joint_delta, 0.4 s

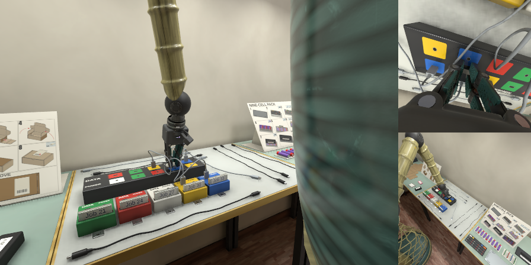R joints 121 -11 -11 116 -32 14 59, 687 -273 851, 30 -11 -95, 35 94 0, 15. Torso joints 750. Base. Camera 153 178 1096, 65 -74 -20, -75 -66 -2

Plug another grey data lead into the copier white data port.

R501503502499498497500512 B500500500
